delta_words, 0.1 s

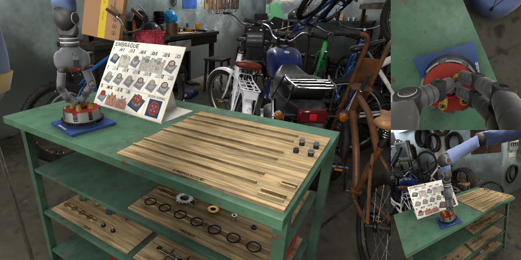R -406 293 1023, -1 100 1, -90 0 -43, 3, tips 0 -14 176, 15 12 177, -15 11 177. Base. Camera 403, 0 37 93, 100 0 0

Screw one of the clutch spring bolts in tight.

R right 1 down 3 near 3 cw 26 close 3t500502499i500498500m500499500 B500500500
